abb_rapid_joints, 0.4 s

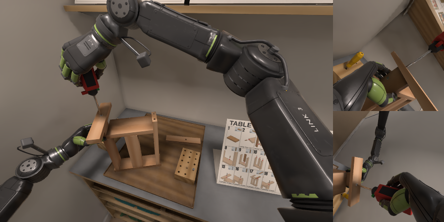R joints 111 10 -81 69 119 -60 -78, 529 128 470, 61 33 -73, -55 83 -9, 35, tips 21 22 124, 22 73 126, 3 71 126, -13 69 122, -27 67 109. L joints 21 47 -26 100 128 -29 14, 515 139 252, -1 -100 0, -100 1 -1, 53, tips 15 -14 124, 22 -82 126, 4 -82 125, -12 -83 122, -27 -77 109. Torso joints 457. Base. Head -13 38. Camera 110 -17 639, 77 -18 -61, -22 -98 0
T_ROB_R: MoveAbsJ [111.3,10.1,-80.6,69.5,119.0,-59.9,-78.2], vmax, fine, tool0;
T_ROB_R: g_MoveTo 34.7;
T_ROB_R: Set_thumb [21.5,22.4,123.8];
T_ROB_R: Set_index [22.0,73.2,126.1];
T_ROB_R: Set_middle [3.2,71.1,125.9];
T_ROB_R: Set_ring [-12.8,68.8,121.6];
T_ROB_R: Set_little [-26.8,67.0,108.9];
T_ROB_L: MoveAbsJ [21.4,46.7,-26.4,99.6,128.2,-29.3,14.3], vmax, fine, tool0;
T_ROB_L: g_MoveTo 53.2;
T_ROB_L: Set_thumb [15.4,-13.8,124.0];
T_ROB_L: Set_index [22.0,-81.8,125.5];
T_ROB_L: Set_middle [4.4,-82.2,125.5];
T_ROB_L: Set_ring [-12.4,-82.6,121.7];
T_ROB_L: Set_little [-27.4,-77.2,109.1];
Set_torso [457.0];
Set_base [0.0,0.0,0.0];
Set_head [-12.7,37.7];

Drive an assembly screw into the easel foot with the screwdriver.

T_ROB_R: MoveAbsJ [113.0,9.4,-80.2,67.1,120.8,-61.1,-78.8], vmax, fine, tool0;
T_ROB_R: g_MoveTo 20.1;
T_ROB_R: Set_thumb [21.5,64.9,104.6];
T_ROB_R: Set_index [20.5,47.8,118.0];
T_ROB_R: Set_middle [3.9,59.8,121.7];
T_ROB_R: Set_ring [-12.1,62.0,119.6];
T_ROB_R: Set_little [-26.8,66.8,108.1];
T_ROB_L: MoveAbsJ [21.1,46.9,-26.7,100.1,127.7,-28.0,14.7], vmax, fine, tool0;
T_ROB_L: g_MoveTo 38.3;
T_ROB_L: Set_thumb [19.9,-65.2,102.9];
T_ROB_L: Set_index [20.2,-51.8,118.3];
T_ROB_L: Set_middle [4.8,-63.7,120.0];
T_ROB_L: Set_ring [-12.2,-74.5,120.8];
T_ROB_L: Set_little [-27.5,-77.0,109.1];
Set_base [-0.2,0.0,0.0];
